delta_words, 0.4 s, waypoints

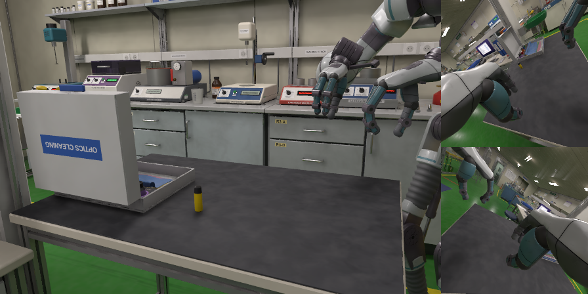R 319 169 1070, -23 94 -26, -60 -35 -72, 46, tips 21 25 153, 30 91 155, 6 91 155. L 387 172 825, -18 98 -1, 98 18 9, 45, tips 21 -26 153, 30 -91 155, 6 -91 155. Base. Camera 377, -1 25 97, 100 3 0

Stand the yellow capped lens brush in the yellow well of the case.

R right 0 tipaway 0 close 1t500500500i500500500m500500500 L right 0 tipaway 0 open 1t500500500i500500500m500501500 B498446570
